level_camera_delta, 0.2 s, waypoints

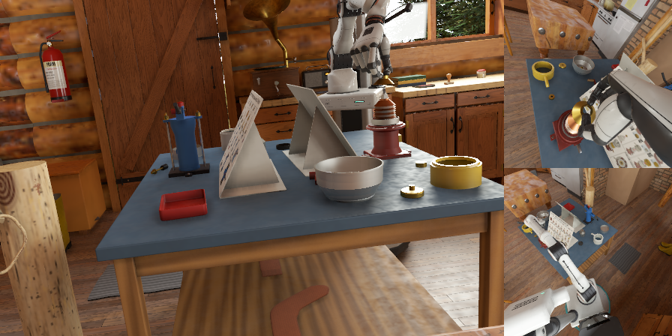R 428 105 1504, 17 98 -12, -66 2 -75, 12, tips 24 43 155, 25 89 157, 9 63 89, -14 61 79, -31 60 72. Base. Camera 1097, -3 23 97, 99 11 0

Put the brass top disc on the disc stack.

R501533501506500495488t502506498i501495497m500500500r499500500l501500500 B500499500
